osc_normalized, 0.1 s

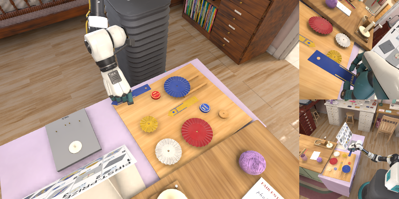R 557 -344 126, 0 2 -100, 100 -1 0, 16, tips 17 25 107, 18 67 108, 6 45 63, -10 42 56, -22 42 51. Base. Camera 937 -443 693, -49 26 -84, 49 87 -2

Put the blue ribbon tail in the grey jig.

[-0.021, -0.094, -0.004, 0.003, -0.001, -0.164, 0.98, 0.000, 0.000, 0.000, 0.000, 0.000, 0.000, 0.000, 0.000, 0.000, 0.000, 0.000, 0.000, 0.000, 0.000, 0.000, 0.000, 0.000, 0.000]
